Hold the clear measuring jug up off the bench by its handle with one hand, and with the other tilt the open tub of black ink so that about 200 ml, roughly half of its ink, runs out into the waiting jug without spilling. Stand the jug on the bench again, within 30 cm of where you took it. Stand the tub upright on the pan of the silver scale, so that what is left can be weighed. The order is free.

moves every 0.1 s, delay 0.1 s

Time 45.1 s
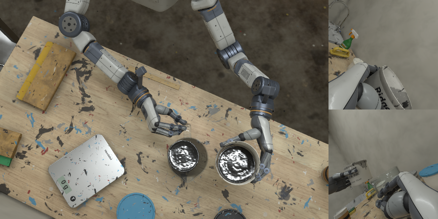C577 R510778301596515475482463409002t518538624i521557627m504552624r488544620l473549609e422774382 L548746270425509434434506575096t513516621i521394624m503396625r487396622l472395601e552793366

R508510510497499497500 L513507498500500506500t503443502
R510514512496498496500 L517508498500500508500
R509518511496498496500 L516508498500500508500
R508519509496498497500 L513507498500500506500
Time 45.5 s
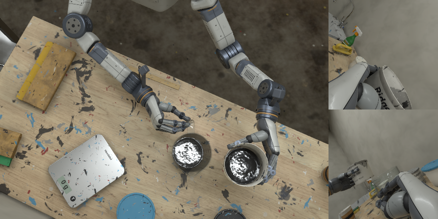C577 R514783305597510477483461410002t518538624i521557627m504552624r488544620l473549609e424777383 L554748269425502434434500575096t512515622i521394624m503396625r487396622l472395601e552794366

R504517506i497465481 L507504499500500503500
R501515503499500500500
R500510501502500500500 L500499501500500501500
R500507501505500501500
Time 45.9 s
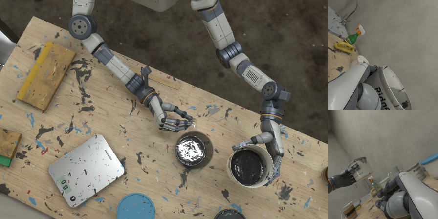C577 R515791307597508478483461410002t518538624i521558627m504552624r488544620l473549609e427780383 L557750269425499434434497575096t512515622i521393624m503396625r487395622l472395601e552794366

R499505501509500502500
R499504502513500503500i497463480m500497499
R499503503513500503500
R501501504512498502500i496464480r501497498 Lt502444502i499532505r501505501
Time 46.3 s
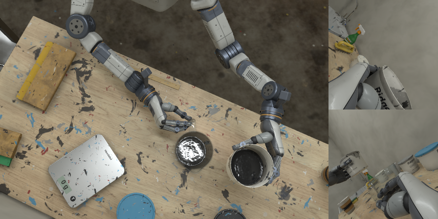C577 R515793308597515480484476404002t516538624i521557627m504554625r487547622l473549609e425781385 L557750269425498434434497575096t512515622i521393624m503396625r487395622l472395601e551794366

R502501504511498502500i496465481m501494497r502494497
R501501503512499503500
R499502502511500502500i496468482r502490495
R500501502508500501500
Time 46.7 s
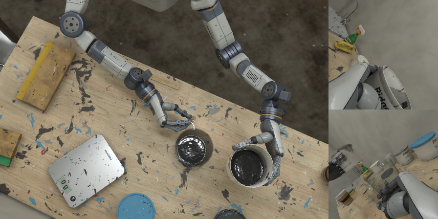C577 R515795309596522485486493401003t514536624i522554626m505554626r487550623l473549609e422773381 L557750269425498434434497575096t511515621i522394624m503396625r487395622l472395601e551794366

R500501501505500501500i496470483m500495498
Lt505444503r501506501
R500500500501499500500
R500499500
